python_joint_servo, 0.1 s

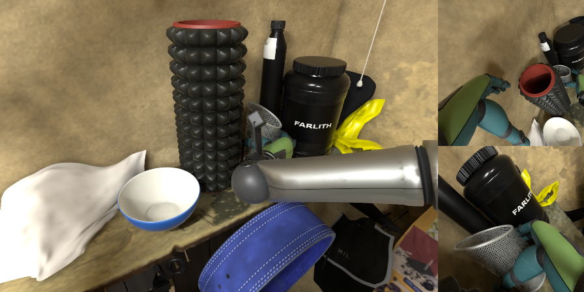R joints 108 2 -116 91 -152 80 15, 675 95 73, 81 53 -25, 55 -84 -1, 96, tips 15 -9 124, 21 102 125, 4 103 125, -13 104 122, -28 102 103. L joints -21 147 67 69 112 -99 39, 473 245 433, 0 0 -100, -99 -16 0, 96, tips 15 12 123, 21 -106 124, 4 -106 125, -13 -107 122, -28 -104 102. Camera 135 29 374, 81 27 -52, 32 -95 0
right.servo_j([1.877, 0.037, -2.023, 1.580, -2.659, 1.404, 0.256])
right.gripper.move(0.096)
right.move_thumb(0.015, -0.009, 0.124)
right.move_index(0.021, 0.102, 0.125)
right.move_middle(0.004, 0.103, 0.125)
right.move_ring(-0.013, 0.104, 0.122)
right.move_little(-0.028, 0.102, 0.103)
left.servo_j([-0.361, 2.560, 1.172, 1.212, 1.948, -1.730, 0.678])
left.gripper.move(0.096)
left.move_thumb(0.015, 0.012, 0.123)
left.move_index(0.021, -0.106, 0.124)
left.move_middle(0.004, -0.106, 0.125)
left.move_ring(-0.013, -0.107, 0.122)
left.move_little(-0.028, -0.104, 0.102)

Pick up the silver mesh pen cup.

right.servo_j([1.877, 0.037, -2.023, 1.581, -2.659, 1.404, 0.256])
right.gripper.move(0.095)
right.move_thumb(0.015, -0.007, 0.124)
right.move_index(0.021, 0.103, 0.125)
right.move_middle(0.004, 0.102, 0.125)
right.move_ring(-0.013, 0.102, 0.122)
